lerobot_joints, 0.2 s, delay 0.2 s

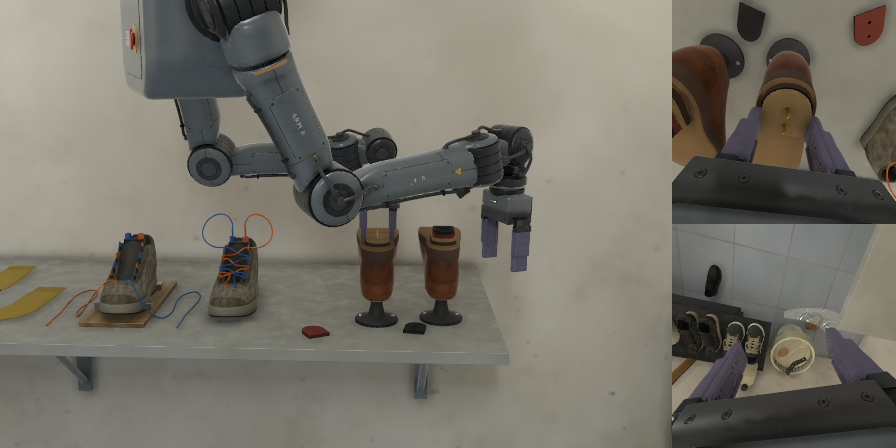R joints 21 -5 0 83 -18 -105 20, 541 -183 254, 0 0 -100, 0 100 0, 94. L joints 7 15 -24 98 13 -99 78, 467 242 213, 10 24 -97, -92 39 0, 53. Torso joints 646. Base. Camera -279 -1551 672, 33 92 -22, 94 -34 0
{"right_j1.pos": 20.6, "right_j2.pos": -5.0, "right_j3.pos": -0.5, "right_j4.pos": 83.4, "right_j5.pos": -18.1, "right_j6.pos": -104.8, "right_j7.pos": 19.7, "right_grip.pos": 100, "left_j1.pos": 7.5, "left_j2.pos": 15.5, "left_j3.pos": -24.1, "left_j4.pos": 98.2, "left_j5.pos": 12.6, "left_j6.pos": -99.1, "left_j7.pos": 77.9, "left_grip.pos": 56, "t1.pos": 646.5, "forward.pos": 0.0, "left.pos": 0.0, "turn_left.pos": 0.0}

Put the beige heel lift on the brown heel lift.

{"right_j1.pos": 20.6, "right_j2.pos": -5.0, "right_j3.pos": -0.5, "right_j4.pos": 83.4, "right_j5.pos": -18.1, "right_j6.pos": -104.8, "right_j7.pos": 19.7, "right_grip.pos": 100, "left_j1.pos": 7.5, "left_j2.pos": 15.5, "left_j3.pos": -24.2, "left_j4.pos": 98.2, "left_j5.pos": 12.6, "left_j6.pos": -99.1, "left_j7.pos": 77.9, "left_grip.pos": 72, "t1.pos": 646.5, "forward.pos": 0.0, "left.pos": 0.0, "turn_left.pos": 0.0}
